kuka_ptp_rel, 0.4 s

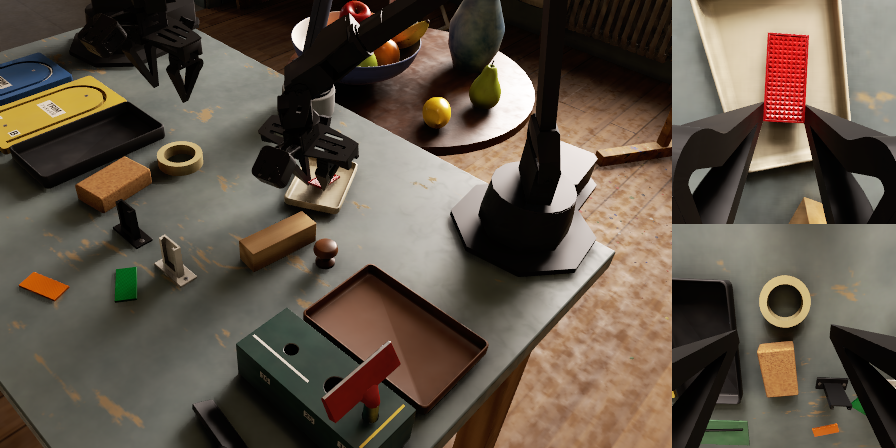R joints 61 25 71 2 86 62, 283 -52 143, -5 0 -100, 2 100 0, 66. L joints 58 11 118 13 58 58, 201 175 25, -22 -1 -98, -13 99 2, 28. Camera 847 665 641, -62 -43 -65, -60 80 5

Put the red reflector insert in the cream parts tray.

L: PTP_REL {A1 -0.21, A2 1.11, A3 0.23, A4 0.10, A5 -1.02, A6 -0.34}
L: GRIP(43.0)
